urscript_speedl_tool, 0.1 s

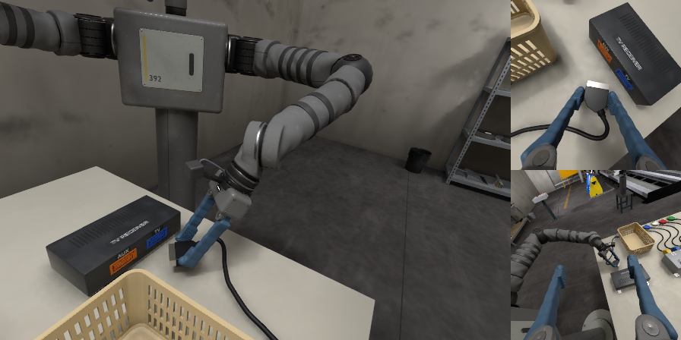R -269 -44 611, 74 51 -45, -58 13 -81, 124. L -84 385 402, -50 85 -18, -34 0 94, 47. Camera 431, 6 44 89, 99 -13 0

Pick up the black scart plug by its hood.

speedl(in_tool([0.000, 0.000, 0.000, 0.00, 0.00, 0.00]), a=5) # right
rq_move(0) # right
speedl(in_tool([0.011, 0.013, 0.018, -0.37, -0.01, 0.62]), a=5) # left
rq_move(179) # left
